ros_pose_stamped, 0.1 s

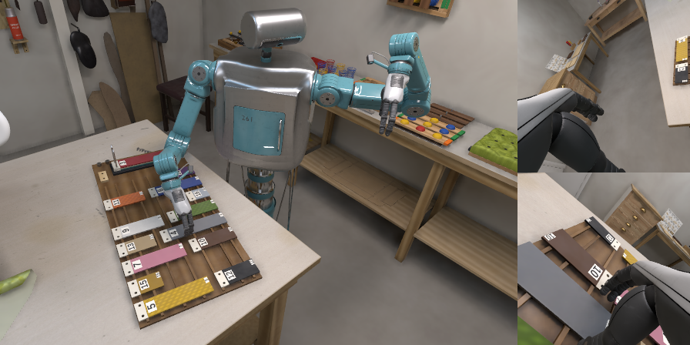R 498 -168 45, 0 0 -100, 75 66 0, 69, tips 15 4 124, 21 88 125, 4 89 125. L 315 412 450, 0 0 -100, -100 0 0, 96, tips 15 12 123, 21 -106 124, 4 -106 125. Base. Camera 1329 229 937, -79 -14 -59, -22 97 5
right_pose: {position: {x: 0.4976, y: -0.1680, z: 0.0453}, orientation: {x: -0.413, y: -0.911, z: 0.001, w: 0.001}}
right_gripper: {position: 0.0692}
right_thumb: {thumb_x: 0.0150, thumb_y: 0.0044, thumb_z: 0.1244}
right_index: {index_x: 0.0213, index_y: 0.0882, index_z: 0.1252}
right_middle: {middle_x: 0.0041, middle_y: 0.0888, middle_z: 0.1255}
left_pose: {position: {x: 0.3147, y: 0.4116, z: 0.4500}, orientation: {x: 0.707, y: -0.707, z: 0.001, w: 0.001}}
left_gripper: {position: 0.0960}
left_thumb: {thumb_x: 0.0151, thumb_y: 0.0120, thumb_z: 0.1231}
left_index: {index_x: 0.0212, index_y: -0.1057, index_z: 0.1242}
left_middle: {middle_x: 0.0041, middle_y: -0.1062, middle_z: 0.1253}
base: {forward: 0.0000, left: 0.0000, turn_left: 0.000}

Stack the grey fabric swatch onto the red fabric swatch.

right_pose: {position: {x: 0.4986, y: -0.1666, z: 0.0425}, orientation: {x: -0.412, y: -0.911, z: 0.001, w: 0.002}}
right_gripper: {position: 0.0696}
right_thumb: {thumb_x: 0.0150, thumb_y: 0.0036, thumb_z: 0.1244}
right_index: {index_x: 0.0213, index_y: 0.0884, index_z: 0.1252}
right_middle: {middle_x: 0.0042, middle_y: 0.0885, middle_z: 0.1255}
left_pose: {position: {x: 0.3145, y: 0.4113, z: 0.4501}, orientation: {x: 0.707, y: -0.707, z: 0.001, w: 0.002}}
